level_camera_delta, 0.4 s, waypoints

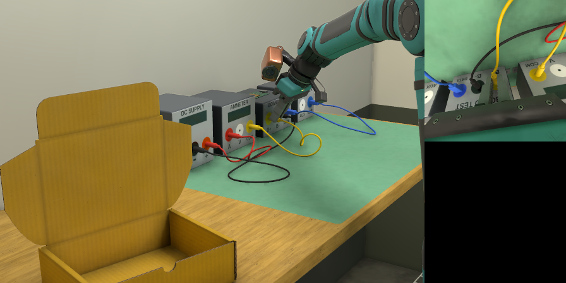R 160 432 1698, -42 85 31, -59 0 -81, 10. Base. Camera 1340, -1 28 96, 100 2 0

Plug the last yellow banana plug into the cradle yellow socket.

R490500508502500502490
